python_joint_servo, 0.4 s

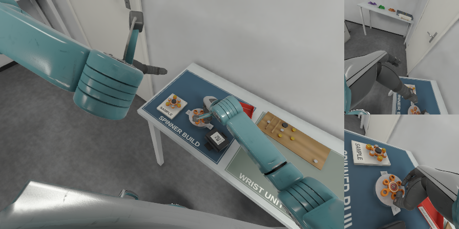R joints 31 9 -43 81 5 -62 37, 523 -56 27, 1 5 -100, 99 15 1, 10, tips 18 29 107, 17 65 108, 6 43 74. L joints 99 34 -98 144 -132 115 24, 420 143 336, 72 -36 -59, -23 -93 29, 96, tips 15 12 123, 21 -106 124, 4 -106 125. Torso joints 382. Base. Camera 114 12 626, 54 10 -83, 18 -98 0
right.servo_j([0.539, 0.156, -0.757, 1.409, 0.088, -1.079, 0.637])
right.gripper.move(0.010)
right.move_thumb(0.018, 0.029, 0.107)
right.move_index(0.017, 0.065, 0.108)
right.move_middle(0.006, 0.043, 0.074)
left.servo_j([1.734, 0.592, -1.710, 2.513, -2.297, 2.008, 0.422])
left.gripper.move(0.096)
left.move_thumb(0.015, 0.012, 0.123)
left.move_index(0.021, -0.106, 0.124)
left.move_middle(0.004, -0.106, 0.125)
torso.move(0.382)
base.move(0.000, 0.000, 0.000)

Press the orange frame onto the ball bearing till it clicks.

right.servo_j([0.548, 0.097, -0.792, 1.360, 0.014, -1.108, 0.664])
right.gripper.move(0.011)
right.move_middle(0.006, 0.044, 0.073)
